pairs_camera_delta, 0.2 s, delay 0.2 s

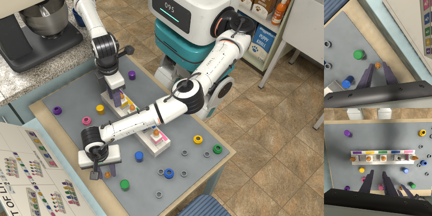R -170 -31 1046, -1 57 82, 52 71 -48, 32. L -198 237 1037, 0 57 82, -98 16 -11, 36. Base. Camera 1019, 1 -57 -82

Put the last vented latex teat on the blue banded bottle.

R: position x=+0 y=+0 z=+0 grip=+20 | L: position x=+0 y=-1 z=+0 rotation rx=-0.1 ry=+0.0 rz=+0.1 grip=-36 | base forward=+0 left=+0 turn_left=+0.0
